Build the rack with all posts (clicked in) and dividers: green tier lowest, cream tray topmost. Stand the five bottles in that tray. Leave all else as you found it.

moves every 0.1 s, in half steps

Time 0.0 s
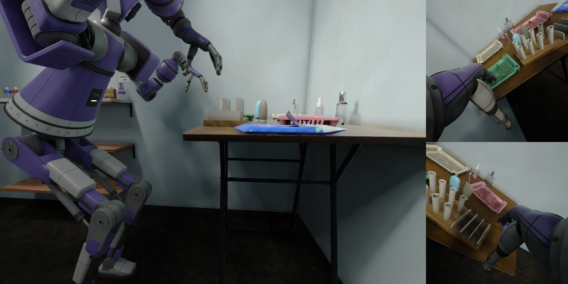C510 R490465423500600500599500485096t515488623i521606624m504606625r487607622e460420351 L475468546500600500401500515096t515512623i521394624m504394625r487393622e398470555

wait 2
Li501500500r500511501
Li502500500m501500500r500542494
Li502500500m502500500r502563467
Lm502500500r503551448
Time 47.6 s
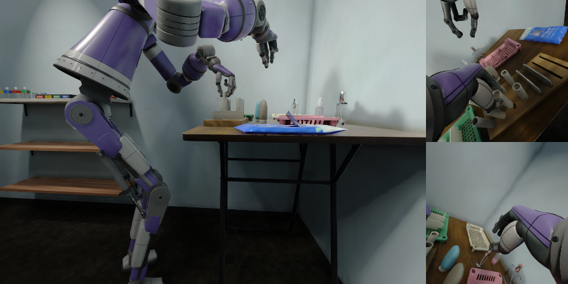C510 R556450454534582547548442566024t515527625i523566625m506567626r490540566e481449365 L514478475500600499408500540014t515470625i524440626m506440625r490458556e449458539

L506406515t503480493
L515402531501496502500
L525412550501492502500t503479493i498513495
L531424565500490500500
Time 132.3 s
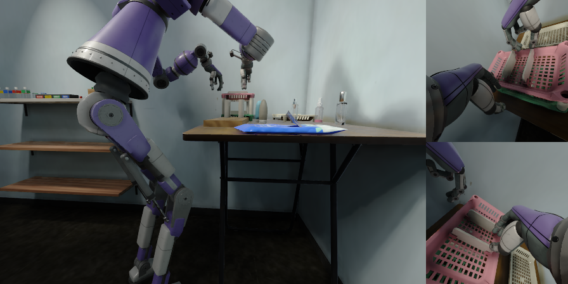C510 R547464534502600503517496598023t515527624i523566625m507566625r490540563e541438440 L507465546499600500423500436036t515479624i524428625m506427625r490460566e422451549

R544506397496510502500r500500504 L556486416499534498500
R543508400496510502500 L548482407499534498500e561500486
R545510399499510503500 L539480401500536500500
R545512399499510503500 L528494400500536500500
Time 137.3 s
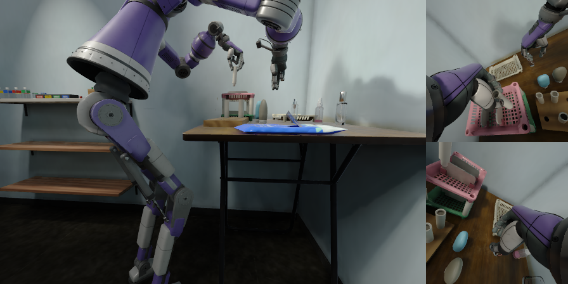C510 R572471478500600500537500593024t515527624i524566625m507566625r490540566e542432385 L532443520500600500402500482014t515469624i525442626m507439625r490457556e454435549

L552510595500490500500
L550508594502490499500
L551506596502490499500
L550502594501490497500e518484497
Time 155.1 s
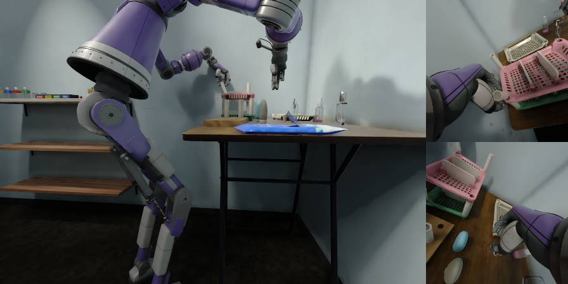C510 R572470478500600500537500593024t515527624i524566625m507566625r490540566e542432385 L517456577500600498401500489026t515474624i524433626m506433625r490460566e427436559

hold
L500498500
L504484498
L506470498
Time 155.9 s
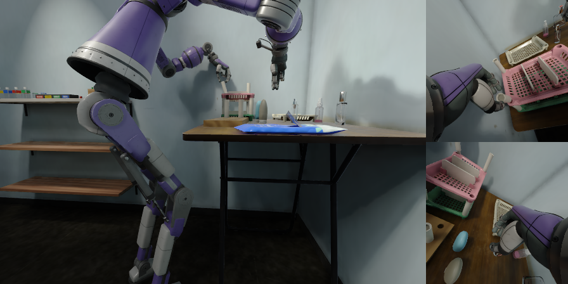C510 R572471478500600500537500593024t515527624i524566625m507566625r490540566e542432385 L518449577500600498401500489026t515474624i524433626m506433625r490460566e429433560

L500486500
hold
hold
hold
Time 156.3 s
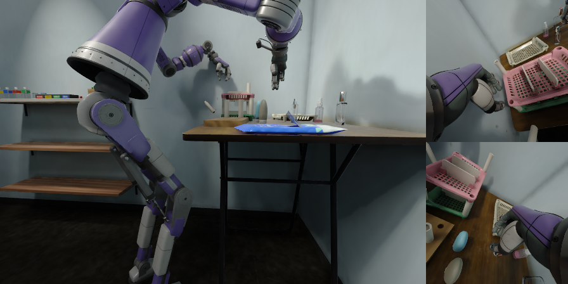C510 R572471478500600500537500593024t515527624i524566625m507566625r490540566e542432385 L518447577500600498401500489026t515474624i524433626m506433625r490460566e430432560

hold
hold
hold
hold
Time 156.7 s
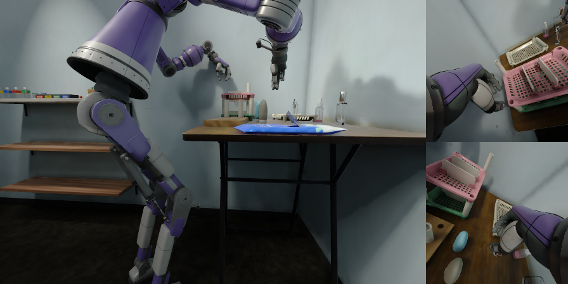C510 R572471478500600500537500593024t515527624i524566625m507566625r490540566e542432385 L518447577500600498401500489026t515474624i524433626m506433625r490460566e430432560

hold
hold
hold
hold
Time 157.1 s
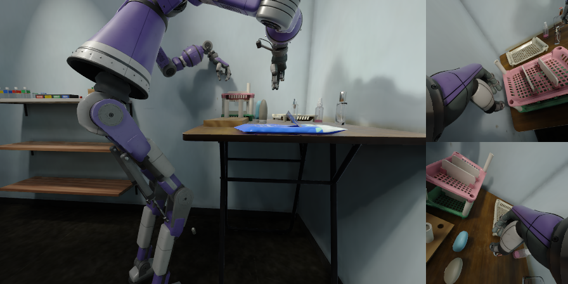C510 R572471478500600500537500593024t515527624i524566625m507566625r490540566e542432385 L518447577500600498401500489026t515474624i524433626m506433625r490460566e430432560

hold
hold
hold
hold
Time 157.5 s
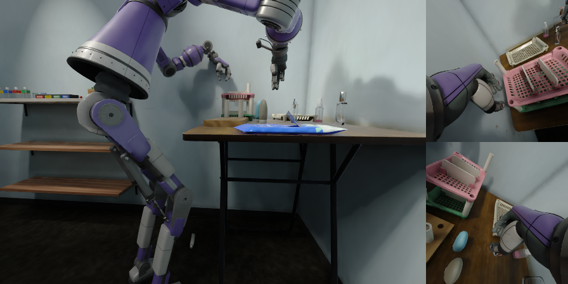C510 R572471478500600500537500593024t515527624i524566625m507566625r490540566e542432385 L518447577500600498401500489026t515474624i524433626m506433625r490460566e430432560

hold
hold
hold
L500498485t500505500i500495500m500495500
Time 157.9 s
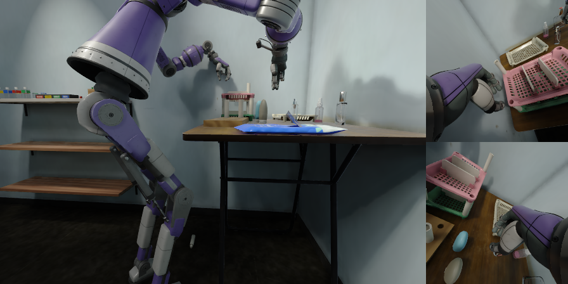C510 R572471478500600500537500593024t515527624i524566625m507566625r490540566e542432385 L518447577500600498401500489026t515474624i524433626m506433625r490460566e430432560

L501498465
L500510437
L500524416
L500532400500500500500
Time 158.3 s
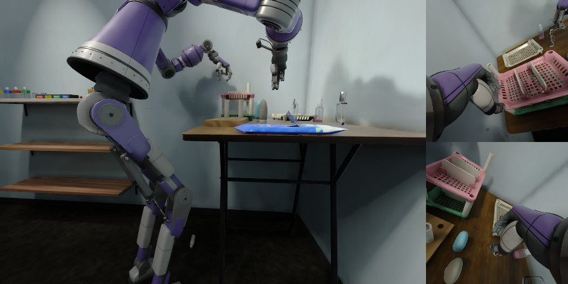C510 R572471478500600500537500593024t515527624i524566625m507566625r490540566e542432385 L518449565501600498401500489035t515478624i524428626m506428625r490460566e429436559

L500534396
L499534399
L499536399500500500500
L498536397
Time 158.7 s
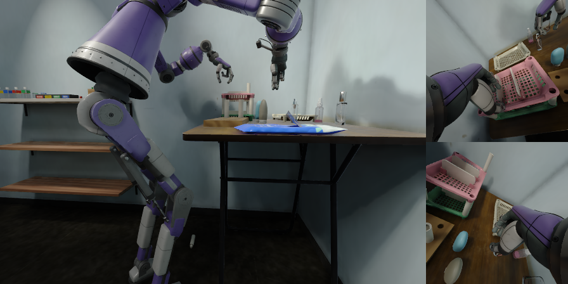C510 R572471478500600500537500593024t515527624i524566625m507566625r490540566e542432385 L518456544501600499401501489035t515479624i524428626m506428625r490460566e429443554

L500534396
L500534396501500502500
L500536396
L499536399e529530466
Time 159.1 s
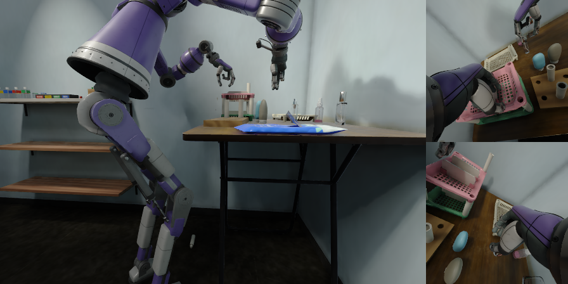C510 R572471478500600500537500593024t515527624i524566625m507566625r490540566e542432385 L518463523500600499401500489035t515479624i524428626m506428625r490460566e433450548

L500536396500500500500
L500534396
L500534396
L500536400
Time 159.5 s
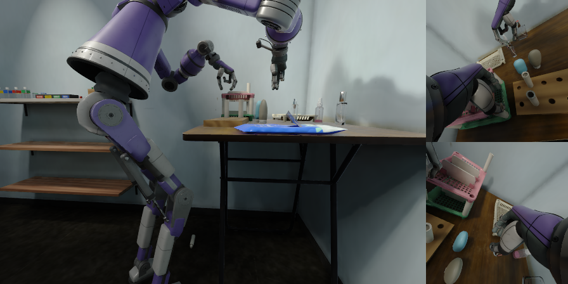C510 R572470478500600500537500593024t515527624i524566625m507566625r490540566e542432385 L518470501500600500401500488035t515479624i524428626m506428625r490460566e440457539

L499534409
L499534435
L499534461
L501526487500500500500
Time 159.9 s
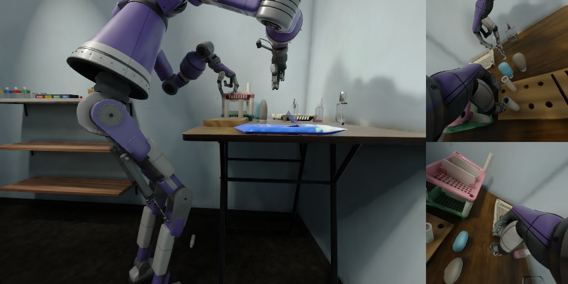C510 R572471477500600500537500593024t515527624i524566625m507566625r490540566e542432385 L518477487500600500401500488035t515479624i524428626m506428625r490460566e443462530

L501514497
L500506500
L498504501
hold
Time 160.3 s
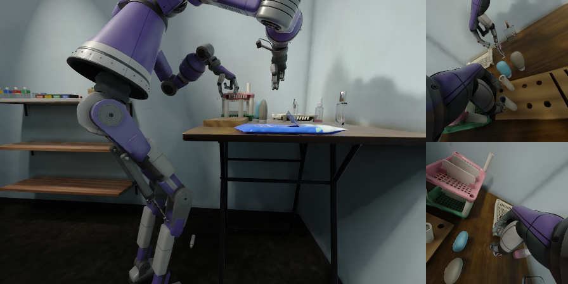C510 R572471478500600500537500593024t515527624i524566625m507566625r490540566e542432385 L518479487500600500401500488035t515479624i524428626m506428625r490460566e442463529

L500502500
hold
hold
L497516499t500498501i500503500m500503500
L496530500t500495501i500506500m500505500
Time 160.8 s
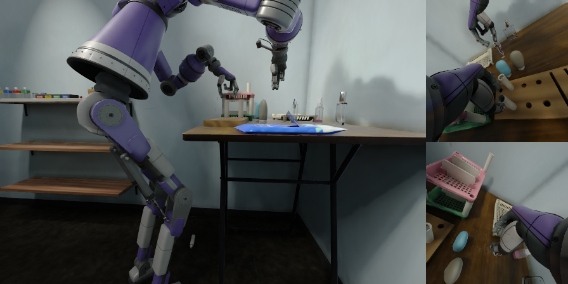C510 R572471478500600500537500593024t515527624i524566625m507566625r490540566e542432385 L517482487500600500401500488033t515478625i524430626m506429625r490460566e441463529

L496538500501500502500t500495500m500505500
L498532501t500494500i500506500m500505500
L500522500t500494500i500506500m500505500
Lt500495500i500506500m500505500
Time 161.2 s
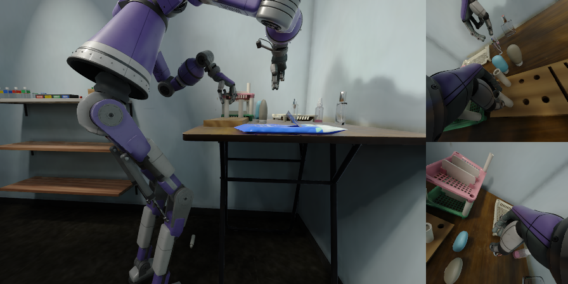C510 R572471478500600500537500593024t515527624i524566625m507566625r490540566e542432385 L517487487499600500401499488019t515471625i524437626m506436626r490460566e438465529

Lt500495500i500506500m500506500
Lt500499500i500501500m500506500
Lt501493498i499503499m500502499
Lt502485495i499506497m500504497r500499498
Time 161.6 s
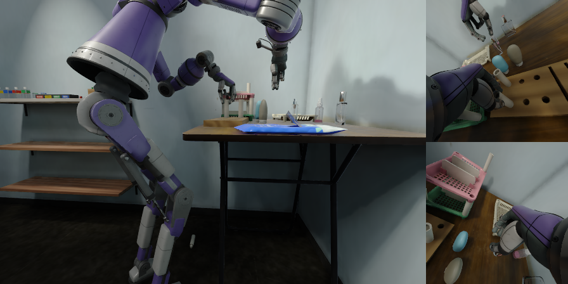C510 R572471478500600500537500593024t515527624i524566625m507566625r490540566e542432385 L517487487500600500401500488016t515470625i524439626m506438626r490460566e438465529

Lt502480493i499508497m499506496r500500497
Lt501482494i499509497m499508496
Li498510497r500500497
Lr500500497
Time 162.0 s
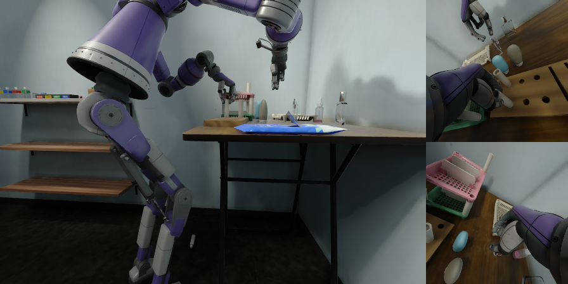C510 R572471478500600500537500593024t515527624i524566625m507566625r490540566e542432385 L517487487500600500401500488014t515468624i524439625m506438625r490460562e438465529

Lt502483495i498510497m500509497
Lt502482494m500509496r500500497
L500498500i498511496
L500490500t502481494m500509496r500499497
L500480500e511492506
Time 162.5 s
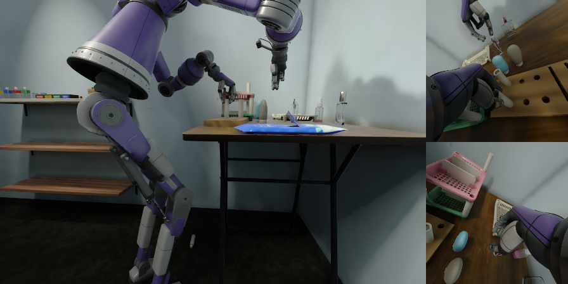C510 R572471478500600500537500593024t515527624i524566625m507566625r490540566e542432385 L517487487500600500401500488014t515468624i524440625m506438625r490459558e438465529

L500466500e518488508
L499454503r500499499
L501440519
L503426538
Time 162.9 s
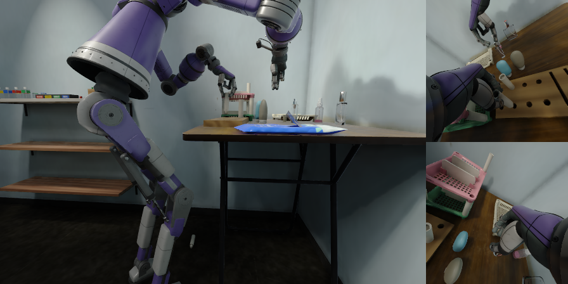C510 R572471477500600500537500593024t515527624i524566625m507566625r490540566e542432385 L517478488500600500401500488014t514468624i524440625m506438625r490458556e442462531

L504414552r499499499
L505410559
L504412568
L504416576e513448551
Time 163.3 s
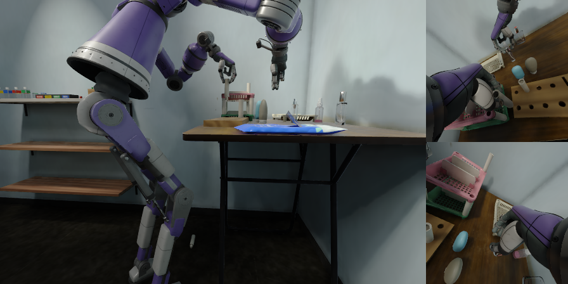C510 R572471478500600500537500593024t515527624i524566625m507566625r490540566e542432385 L518459500500600500401500488014t514468624i524440625m506438625r489457556e447454538

L506430586e495434567
L507442596e479438565
L507458605e468454552
L507472610
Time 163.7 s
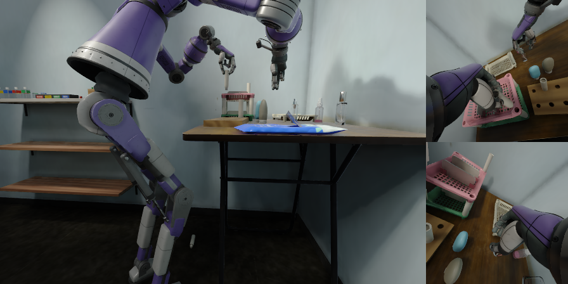C510 R572471478500600500537500593024t515527624i524566625m507566625r490540566e542432385 L519447520499600500401499488014t514468624i524440625m506438625r489457556e444443550

L507484612
L508488614502500499500
L508494614
L508496614
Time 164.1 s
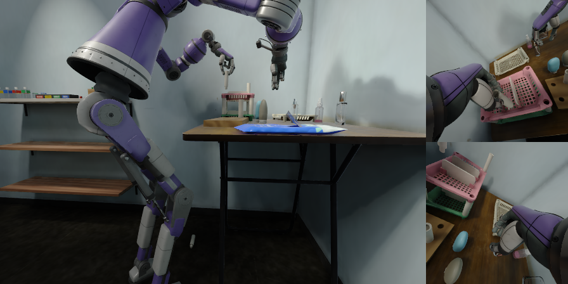C510 R572471478500600500537500593024t515527624i524566625m507566625r490540566e542432385 L521444543499600500401499489014t514468624i524440625m506438625r489457556e437438556

L508500614
L507504612t503480493
L507508610
L507512605
